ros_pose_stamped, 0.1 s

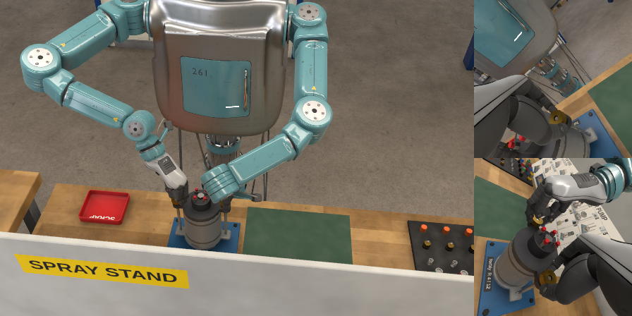R 430 -62 183, 0 0 -100, 65 76 0, 11, tips 12 29 124, 16 64 126, 7 45 63. L 431 67 183, 0 -1 -100, 99 16 0, 11, tips 17 -30 124, 15 -67 125, 6 -45 63. Base. Camera 1252 190 1190, -70 -8 -71, -12 99 1
right_pose: {position: {x: 0.4302, y: -0.0617, z: 0.1833}, orientation: {x: 0.347, y: 0.938, z: 0.002, w: 0.001}}
right_gripper: {position: 0.0108}
right_thumb: {thumb_x: 0.0124, thumb_y: 0.0286, thumb_z: 0.1241}
right_index: {index_x: 0.0163, index_y: 0.0639, index_z: 0.1260}
right_middle: {middle_x: 0.0068, middle_y: 0.0448, middle_z: 0.0630}
left_pose: {position: {x: 0.4312, y: 0.0674, z: 0.1827}, orientation: {x: 0.648, y: 0.762, z: -0.004, w: 0.002}}
left_gripper: {position: 0.0106}
left_thumb: {thumb_x: 0.0168, thumb_y: -0.0302, thumb_z: 0.1240}
left_index: {index_x: 0.0148, index_y: -0.0670, index_z: 0.1249}
left_middle: {middle_x: 0.0062, middle_y: -0.0446, middle_z: 0.0631}
base: {forward: 0.0000, left: 0.0000, turn_left: 0.000}

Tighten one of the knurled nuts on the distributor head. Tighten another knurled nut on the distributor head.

right_pose: {position: {x: 0.4295, y: -0.0626, z: 0.1832}, orientation: {x: 0.399, y: 0.917, z: 0.001, w: 0.001}}
right_gripper: {position: 0.0000}
right_thumb: {thumb_x: 0.0189, thumb_y: 0.0435, thumb_z: 0.1201}
right_index: {index_x: 0.0183, index_y: 0.0457, index_z: 0.1198}
right_middle: {middle_x: 0.0068, middle_y: 0.0448, middle_z: 0.0636}
left_pose: {position: {x: 0.4310, y: 0.0677, z: 0.1826}, orientation: {x: 0.687, y: 0.727, z: 0.001, w: 0.002}}
left_gripper: {position: 0.0000}
left_thumb: {thumb_x: 0.0161, thumb_y: -0.0434, thumb_z: 0.1201}
left_index: {index_x: 0.0173, index_y: -0.0531, index_z: 0.1209}
left_middle: {middle_x: 0.0063, middle_y: -0.0448, middle_z: 0.0629}
base: {forward: 0.0001, left: 0.0002, turn_left: 0.000}
